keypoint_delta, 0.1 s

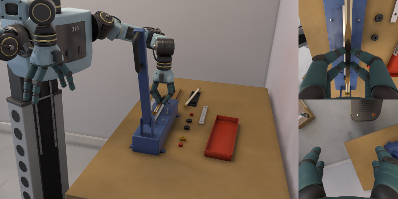R -270 336 854, 0 100 0, 57 0 82, 112, tips 19 -66 131, 19 66 131, -19 66 131, -19 -66 131. L 70 509 1236, 0 100 0, 97 0 -26, 6, tips 19 11 130, 19 -12 131, -19 -12 130, -19 11 130. Base. Camera 640, 1 38 92, 100 -3 0

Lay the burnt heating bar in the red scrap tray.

R501500500499500500499500500 L549492486495499502507499499t500491496i500516493m500514493r500485493 B500500500
